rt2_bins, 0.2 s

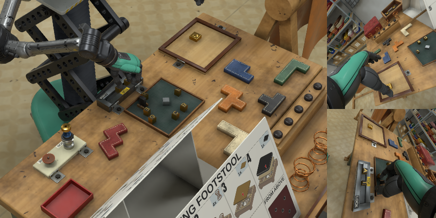R 482 -319 77, 1 0 -100, 50 87 1, 14, tips 15 27 124, 15 67 125, 7 43 72, -10 40 64, -22 39 57. L 495 -47 240, 0 0 -100, -100 0 0, 96, tips 15 12 123, 21 -106 124, 4 -106 125, -13 -107 122, -28 -104 102. Camera 1206 -1244 1175, -38 59 -72, 83 56 2

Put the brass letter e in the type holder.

0 149 124 129 129 129 65 218 128 128 128 128 128 128 128 128 129 128 128 129 128 128 128 128 128 128 128 128 128 0 128 128 128 128 128 128 128 128 128 128 128 128 128 128 128
